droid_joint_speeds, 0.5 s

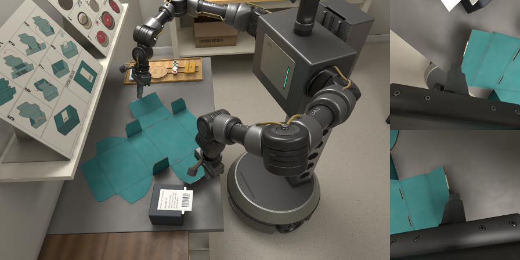R joints 104 40 -116 87 -55 5 -55, 646 -311 62, 30 16 -94, 25 -96 -9, 0. L joints 111 33 -119 113 -62 9 3, 497 223 61, 3 -9 -100, 26 -96 9, 0. Torso joints 637. Base. Camera 677 764 943, -17 -65 -74, -95 32 -6

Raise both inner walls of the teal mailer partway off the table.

[-0.04, 0.04, -0.02, -0.12, 0.03, 0.04, -0.15, 1.00, -0.03, 0.11, -0.04, 0.05, 0.00, -0.06, -0.07, 1.00, 0.000, 0.000, 0.000, 0.000]
